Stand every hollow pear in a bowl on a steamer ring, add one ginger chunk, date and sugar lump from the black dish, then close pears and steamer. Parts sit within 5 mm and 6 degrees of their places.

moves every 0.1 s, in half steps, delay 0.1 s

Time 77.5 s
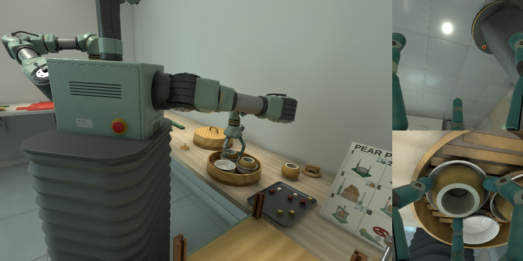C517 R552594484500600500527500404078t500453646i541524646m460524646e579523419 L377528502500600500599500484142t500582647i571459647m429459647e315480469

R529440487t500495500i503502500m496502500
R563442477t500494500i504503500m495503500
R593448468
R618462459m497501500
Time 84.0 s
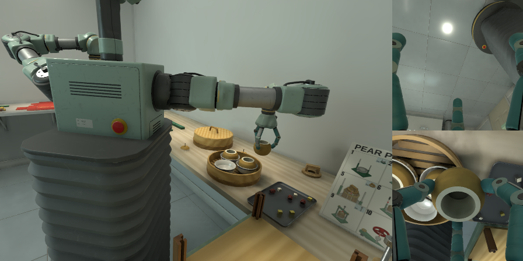C517 R575573459500600500527500404069t500458646i537521646m462521646e582510389 L377528502500600500599500484142t500582647i571459647m429459647e316480469

R360502492
R364508492498502500500
R372520494
R384528495e501518558 Le502500502
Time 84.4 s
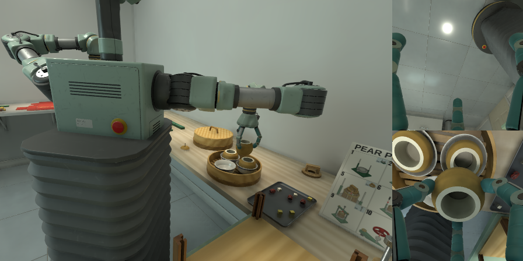C517 R557574458500600500527499404069t500458646i537521646m462521646e582512394 L377528502500600500599500484142t500582647i571459647m429459647e316480469

R408528496
R436520495
R462510496
hold
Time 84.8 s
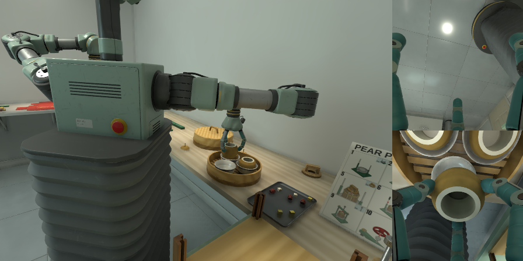C517 R543579458500600499527499404069t500458646i537521646m462521646e582514401 L377528502500600500599500484142t500582647i571459647m429459647e316480469

hold
R498498498
hold
hold
Ri477488493
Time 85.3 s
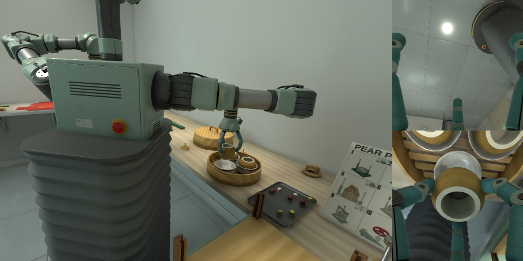C517 R541579458500600499527499404069t500458646i537522646m462521646e582514401 L377528502500600500599500484142t500582647i571459647m429459647e316480469

hold
R500496498
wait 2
R500508498
R500522498
R500544498
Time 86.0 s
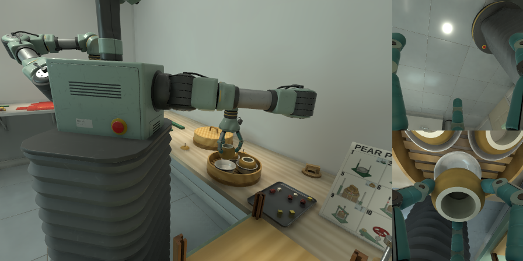C517 R541581458500600499527499404069t500458646i537522646m462521646e582515401 L377528502500600500599500484142t500582647i571459647m429459647e316480469

R500560498502500500500
R500564498
R500562496
R498552496
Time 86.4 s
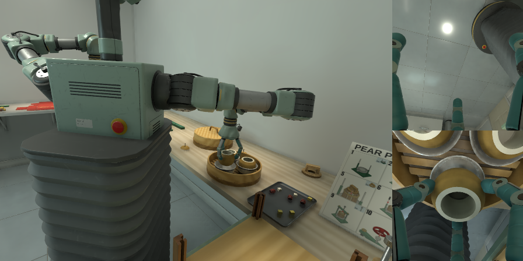C517 R542590458500600500527500404069t500458646i537522646m462521646e582517402 L377528502500600500599500484142t500582647i571459647m429459647e316480469

R498542498
R498530498
R500518498t500514497i483489496m519490495
R500506498t500505499i494496499m507497499
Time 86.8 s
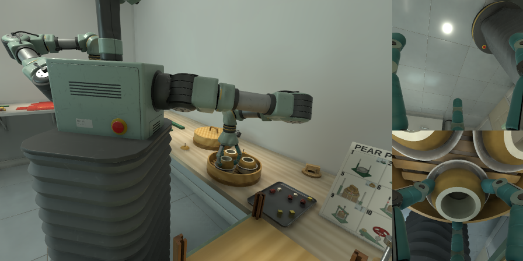C517 R542597458500600500527500404070t500458646i537522646m462521646e582519403 L377528502500600500599500484142t500582647i571459647m429459647e316480469

R500496498t500499500i501500500m499500500
Rt500498500i501501500m498501500
Rt500497500i502502500m497501500
Rt500497500
